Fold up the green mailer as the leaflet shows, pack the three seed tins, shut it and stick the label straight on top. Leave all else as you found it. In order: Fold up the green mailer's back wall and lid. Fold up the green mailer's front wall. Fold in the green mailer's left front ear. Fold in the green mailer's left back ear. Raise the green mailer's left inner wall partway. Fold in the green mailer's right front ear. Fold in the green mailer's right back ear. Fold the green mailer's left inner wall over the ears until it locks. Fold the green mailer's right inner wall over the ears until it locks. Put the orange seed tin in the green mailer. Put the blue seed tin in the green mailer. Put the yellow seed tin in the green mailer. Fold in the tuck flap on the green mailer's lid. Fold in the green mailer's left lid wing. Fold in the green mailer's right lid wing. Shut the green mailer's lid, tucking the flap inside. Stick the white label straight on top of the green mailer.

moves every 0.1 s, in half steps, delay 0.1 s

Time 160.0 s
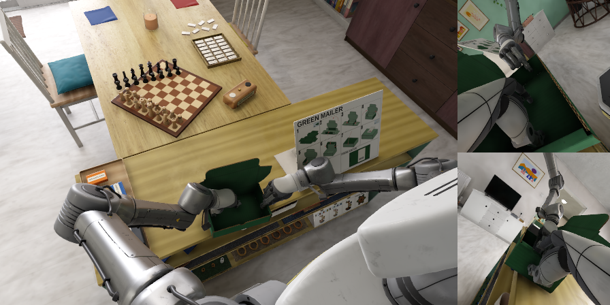C555 R546750367455588485416453473000t519550630i525573636m507548567r489547560e654674354 L507754361497599510409502459042t513485633i515401635m507453579r489456571e433647310

R504490495503500495500t500515493
R495490491505502485500t500516492
R489494490506502478500t501517491i505472488
R486498491506500478500t500518491i504475490
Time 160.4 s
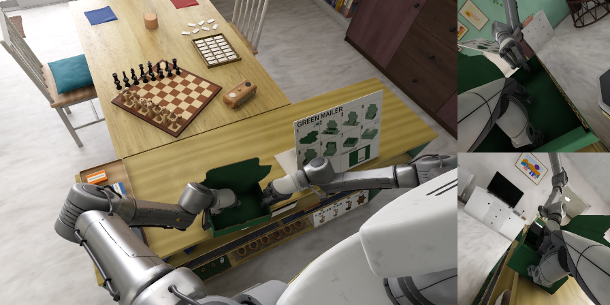C555 R546750367461591488413459472000t519549630i517568635m507548567r489547560e654671357 L507754362497599510409501459041t513485633i516403635m507453579r489456571e433647310

R489498495505500485500t500520490i502477490
R491498496502500492500t500520490i500478491 Lt499508500i501502500m500500501r500501501
Rt500521490 Lt498512500i501499500
Rt500520490 Lt498514500
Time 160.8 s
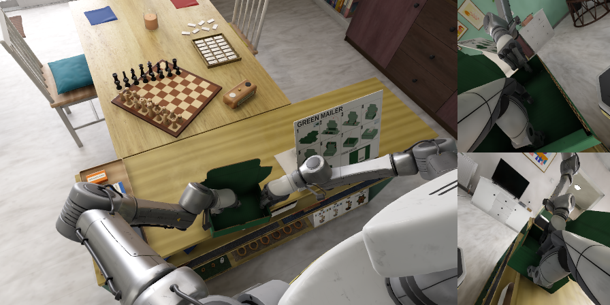C555 R545750366472595492409470471000t518547631i517566634m507548567r489547560e652665365 L507755361496599510409501459041t513486633i516404635m507453579r489456571e433647310

R494500499500500500500t500521490i504479491 Lt498515501
Rt499521489 Lt497517501
Rt499521489 Lt497518500
Rt499520490i502480492 Lt497520499
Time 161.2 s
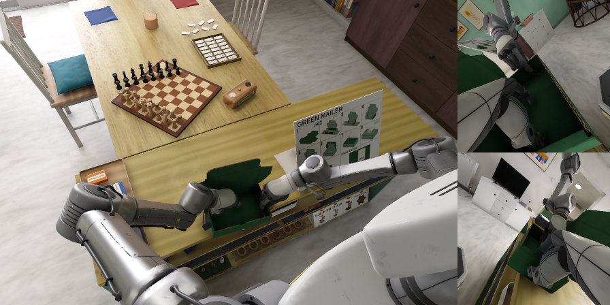C555 R545750366472596492409471471000t518547631i519566634m507548567r489547560e651664365 L507754362497599510409501459042t513487634i517403635m507453580r489457572e433647310

R491500496502500492500t499510496i500490497 Lt497520498
R487500494506500478500t500500501i500499500 Lt497521498
R483500494510500469500
R483504494511500468500t500501500 Lt497519498
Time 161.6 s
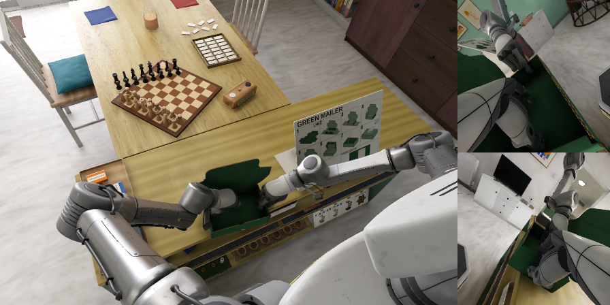C555 R544750365478597493407477471000t518546631i518567635m507548567r489547560e647660371 L507754362496599510409501459047t512491634i517403635m507453580r489457572e433647311

R487506496509500471500 Li499500500
R490506497506500478500
R496506500502498486500
Rt501505498i500498499 Lt498516498i500500501
